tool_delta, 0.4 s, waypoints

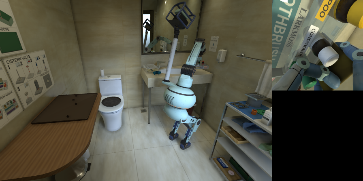R 896 442 1946, 6 82 57, 11 -57 81, 56, tips 0 28 97, 33 23 148, -33 22 148. Base. Camera 516, -1 41 91, 100 2 0

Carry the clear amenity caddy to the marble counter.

R490487558500517477485t500502504i483490496m516490496 B500500500
